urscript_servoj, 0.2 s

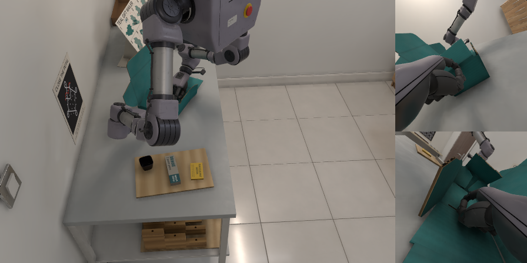R joints -6 -5 81 54 -92 -108, 262 -48 -16, -9 40 -91, -18 90 41, 0, tips 33 78 94, 26 110 121, 5 40 64, -11 38 59, -27 37 54. L joints -38 33 112 93 -54 -92, 196 228 60, 12 -36 -93, -30 88 -38, 0, tips 32 -78 95, 27 -112 120, 5 -40 64, -11 -37 59, -27 -36 54. Torso joints 703. Base. Camera -653 885 1110, 45 -53 -72, -77 -64 -2
servoj([-0.1009, -0.0935, 1.4078, 0.9371, -1.6039, -1.8870]) # right
rq_move(255) # right
set_thumb([0.033, 0.078, 0.094]) # right
set_index([0.026, 0.110, 0.121]) # right
set_middle([0.005, 0.040, 0.064]) # right
set_ring([-0.011, 0.038, 0.059]) # right
set_little([-0.027, 0.037, 0.054]) # right
servoj([-0.6598, 0.5831, 1.9514, 1.6173, -0.9455, -1.6062]) # left
rq_move(255) # left
set_thumb([0.032, -0.078, 0.095]) # left
set_index([0.027, -0.112, 0.120]) # left
set_middle([0.005, -0.040, 0.064]) # left
set_ring([-0.011, -0.037, 0.059]) # left
set_little([-0.027, -0.036, 0.054]) # left
set_torso([0.703])
set_base([0.000, 0.000, 0.0000])

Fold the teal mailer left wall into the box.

servoj([-0.1010, -0.0980, 1.3890, 0.9192, -1.5825, -1.9066]) # right
set_thumb([0.032, 0.068, 0.103]) # right
set_index([0.025, 0.104, 0.123]) # right
set_middle([0.005, 0.041, 0.064]) # right
servoj([-0.6628, 0.5852, 1.9555, 1.6143, -0.9421, -1.6025]) # left
set_thumb([0.033, -0.078, 0.095]) # left
set_index([0.027, -0.113, 0.119]) # left
set_torso([0.702])
set_base([0.000, 0.000, 0.0001])
